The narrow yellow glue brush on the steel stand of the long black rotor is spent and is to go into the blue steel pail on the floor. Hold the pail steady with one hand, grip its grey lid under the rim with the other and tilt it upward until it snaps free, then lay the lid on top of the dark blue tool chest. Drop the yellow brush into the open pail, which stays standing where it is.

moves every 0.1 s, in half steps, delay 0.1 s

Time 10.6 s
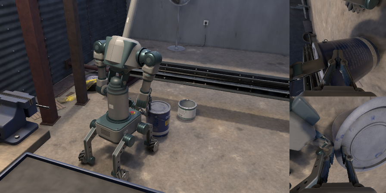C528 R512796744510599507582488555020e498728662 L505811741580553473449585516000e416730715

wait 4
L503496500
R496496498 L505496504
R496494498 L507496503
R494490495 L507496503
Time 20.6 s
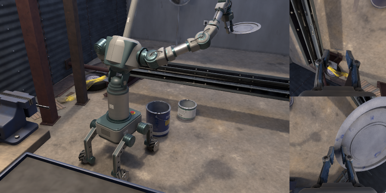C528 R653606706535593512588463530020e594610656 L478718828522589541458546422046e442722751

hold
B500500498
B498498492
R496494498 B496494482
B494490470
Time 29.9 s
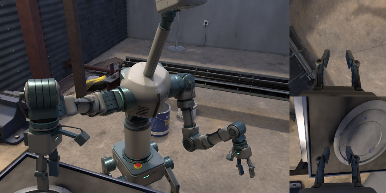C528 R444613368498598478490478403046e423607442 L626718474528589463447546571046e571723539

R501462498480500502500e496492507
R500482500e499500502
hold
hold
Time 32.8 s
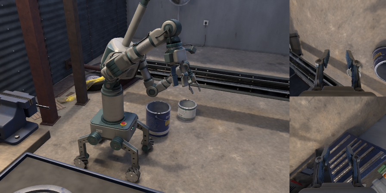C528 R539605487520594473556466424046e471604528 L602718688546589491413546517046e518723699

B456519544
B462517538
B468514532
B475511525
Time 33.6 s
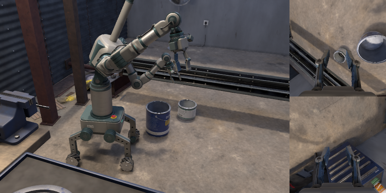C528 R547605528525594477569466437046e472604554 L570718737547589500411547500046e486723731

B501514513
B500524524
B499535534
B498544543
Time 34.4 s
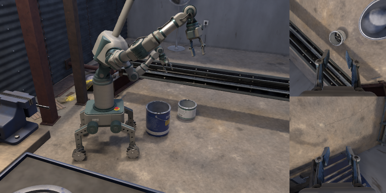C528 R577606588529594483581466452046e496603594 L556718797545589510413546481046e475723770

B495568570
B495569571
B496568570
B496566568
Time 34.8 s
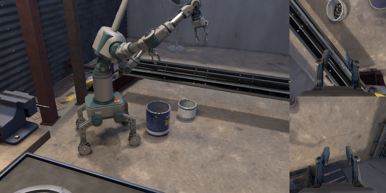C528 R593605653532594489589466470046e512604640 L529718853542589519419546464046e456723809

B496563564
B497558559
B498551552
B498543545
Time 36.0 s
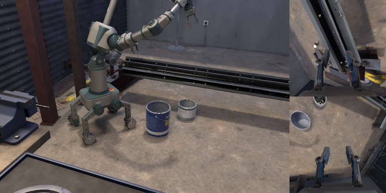C528 R595606743534594499594466495046e520604717 L479717919535588530432547444046e415722861

B545523475
B551526472
B556528469
B559528467
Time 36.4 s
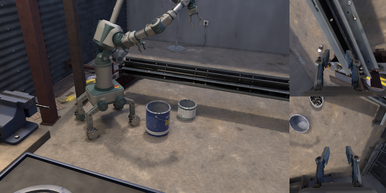C528 R602605749534594496593466488046e524604726 L500718933538589527428546449046e430723877

B559528467
B558528468
B555526469
B550524472
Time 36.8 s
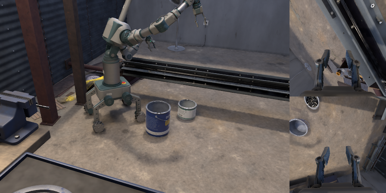C528 R612606753533594493592466479046e533604738 L528718946540589523423546456046e454723898

B543521477
B534518481
B525513486
B514507492
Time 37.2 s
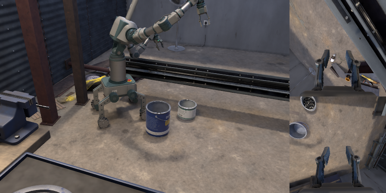C528 R620606756532594490590466473046e540604746 L549718954541589521420546461046e473723911

hold
hold
hold
hold
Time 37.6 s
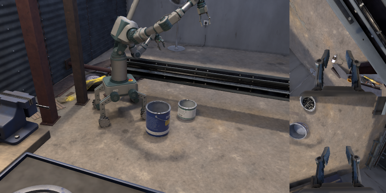C528 R620605755533594490590466472046e541604747 L551718954542589520420547462046e477723913

hold
hold
hold
hold
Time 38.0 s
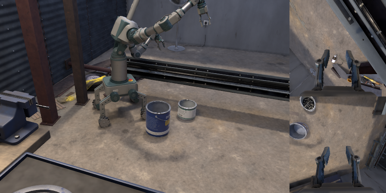C528 R621606755532594490590466472046e541604747 L551718954542589520420546462046e477723913

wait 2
L494502504498498499500
L484520516495494502500e484506509
L466548533490488505500e463512523
L442574552485480506500e437518536
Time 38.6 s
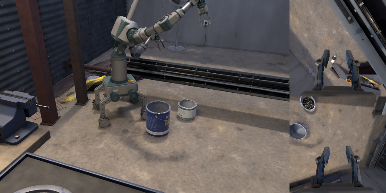C528 R621606755532594490590466472046e541604748 L550720955541589520421545460046e475723914

L419592570481472506500e413520544
L393600584478464507500e393516554
L366600596476456509500e373506562
L344594605476450509500e361492567
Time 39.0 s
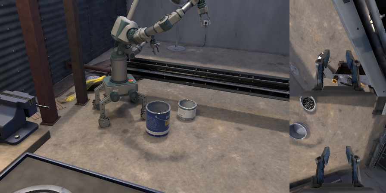C528 R621606755532594490590466472046e541604748 L533739969533593515429535439046e457727923

L324580613478442509500e355476567
L315556616480438510500e357460567
L317528615484438509500e365442568
L323504611490438509500e377430564
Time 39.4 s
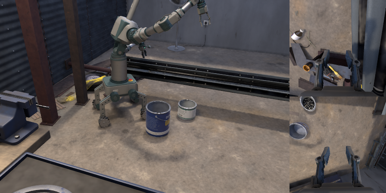C528 R620606756532594490590466472046e541604748 L496756992522597509459518410046e425723936

L335486605495438509500e394422557
L357470597497444508500e414420553
L384458585501450504500e435422548
L410456571503458503500e452430541
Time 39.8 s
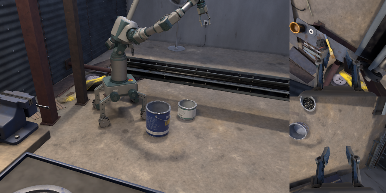C528 R620605756532594490590466472046e541604748 L461754999513599511502511401046e401706948

L436458556504468501500e467440535
L459466541502478501500e480456527
L477476524502486501500e490474518
L490488509
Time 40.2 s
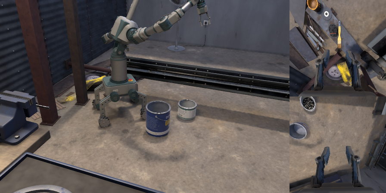C528 R620606756532594490590466472046e541604748 L447746999509598515527512404046e392693955

hold
hold
hold
hold
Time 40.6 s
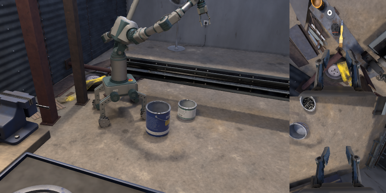C528 R620605756532594490590466472046e541604748 L445745999508598516529513405046e392692955

hold
R498502499e511510506 L496500499e507510498
R502518501499500502500e525536508 L494514498499500502500e520542490
R506540502e526554505 L495532496e534574482
R508554501499500502500e516556497 L499546497499500502500e541588480
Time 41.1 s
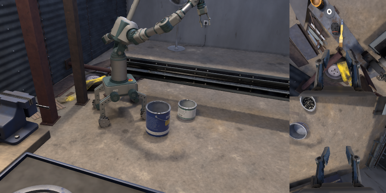C528 R621608756532594490590467472046e543607748 L445748999507598516529513405046e393696954

R501552498e508550490 L501550498e543588481
R494542498e502544488 L500546500e544584483
R491530497e502538494 L500536500501500498500e543578485
R491514497501500498500e504528501 L504520501e544570490
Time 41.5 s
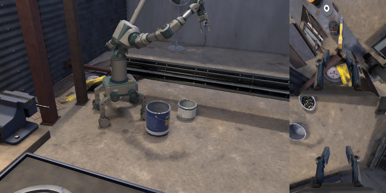C528 R622620756532594490590467473046e545619746 L444758999507599515529513405046e402714949

R491498497 L504504499501500498500e538546494
R494490498501500498500 Le522518499
R494492498 L500494500
hold
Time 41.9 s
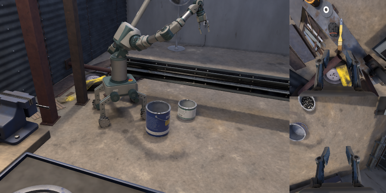C528 R620620756533594490590466473046e545622745 L445760999509598516529513405046e409725948

hold
L497510501
L497524501
L497544501
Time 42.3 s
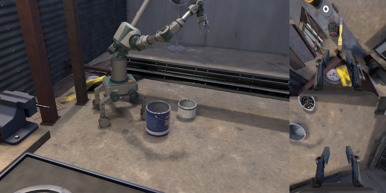C528 R620621756533594490590466473046e545622745 L445761999508598516529513405046e409725948

L499560502
L499570502
L497574501
L497576501
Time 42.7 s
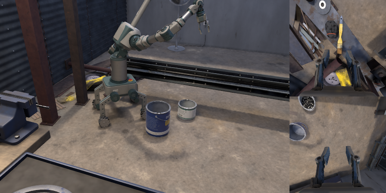C528 R620621756533594490590466473046e545622745 L445775999508598515529513405046e411727946

L499576502
L499572502
L499568502
L497558501
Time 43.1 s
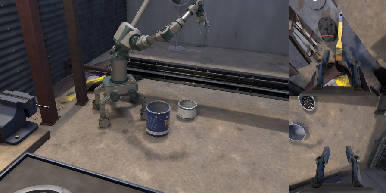C528 R620621756533594490590466473046e545622745 L445790999508598515529513405046e415730945

L500548500
L501534498
L501520498
hold
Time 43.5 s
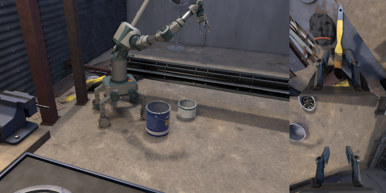C528 R620621756533594490590466473046e545622745 L444802999508598516529513405046e419731945

L498500499
hold
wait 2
L498502499
L498506499
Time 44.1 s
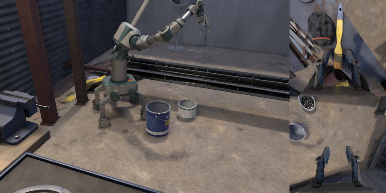C528 R620621756533594490590466473046e545622745 L444803999508598516529513405046e419731945

L497508501
L496508501
L498508499
L501508498
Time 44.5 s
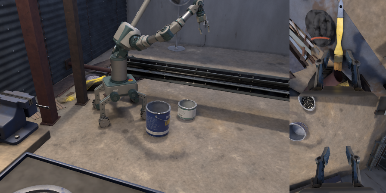C528 R620621756533594490590466473046e545622745 L444805999508598516529513405046e420731945

L500508500
L498510499
L500498500
hold
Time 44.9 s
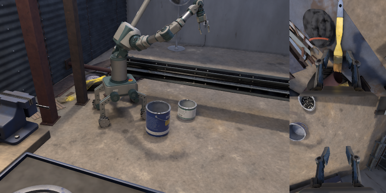C528 R620621755533594490590466472046e545622745 L444806999508598516529513405046e421732946

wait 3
L498498499
hold
L498496499
L500496500500500500460
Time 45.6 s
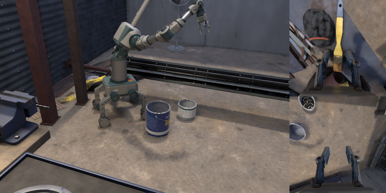C528 R620621756533594490590466473046e545622745 L444806999508598516529513405046e421732946

L500496500500500500460
L499496502500500500460
L497498501500500500471
L500498500
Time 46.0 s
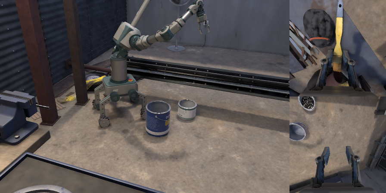C528 R620621756533594490590466473046e545622745 L444806999508598516529513405027e421732946

hold
hold
L498494499
L498478499
L498456499
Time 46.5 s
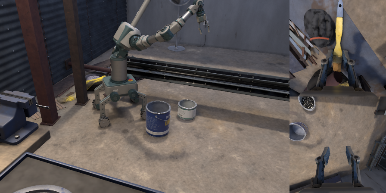C528 R620621756533594490590466473046e545622745 L444806999507598516529513405026e421732946

L498424499
L497396501
L497370501
L497352501
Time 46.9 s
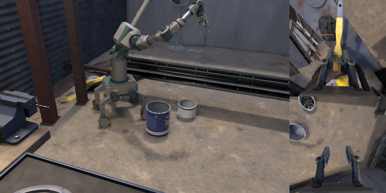C528 R620621756533594490590466473046e545622745 L444788999508598516529514405026e416730944

L497342501e471468528
L497336501e478462539
L497338501498498499500e481456549
L495346502e460432556
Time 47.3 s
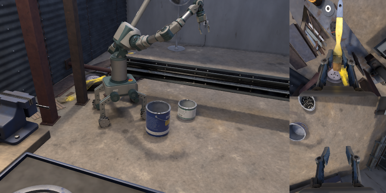C528 R620621756533594490590466473046e545622745 L444754999508598517529514405026e409724948

L497366503499500502500e445414555
L497392501e451416545
L500438500e474446527
L500478500
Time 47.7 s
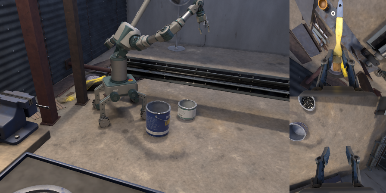C528 R620621756533594490590466473046e545622745 L443729999507598517529514405026e399709958

hold
hold
B499500499
B494504489
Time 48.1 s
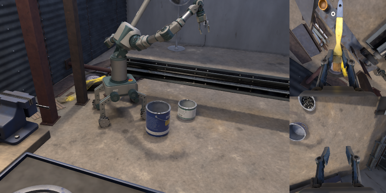C528 R620621756533594490590466473046e545622745 L444728999507598516529513405026e398706959

B485509473
B477514460
B476514459
B483510469
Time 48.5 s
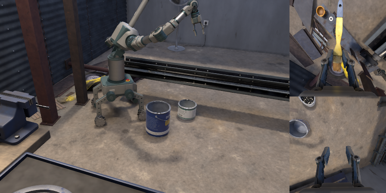C528 R608621744532594488588466466046e531622739 L451728999508598516523513404026e400707963

B492502485
B493492486
B487481474
L498484491502500498500 B477470458
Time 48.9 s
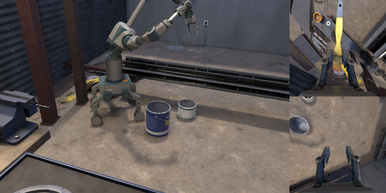C528 R594620732530594484585466460046e518622732 L459730999510599514515512402026e403707965

B469461445
B464456436
B462455432
B462457433
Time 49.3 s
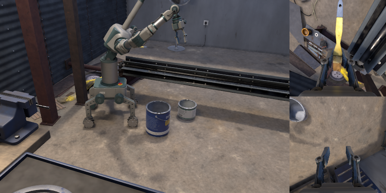C528 R561621683528594480577466445046e491623701 L480728999512598513498513401026e413707949

B466461439
B472468449
B480477462
B489487479
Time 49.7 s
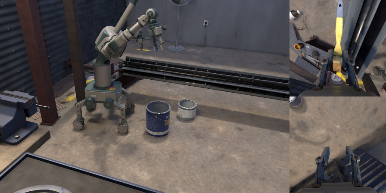C528 R522622643524594477566466433046e453622673 L495727969514598511482514403026e421707930

hold
hold
hold
hold
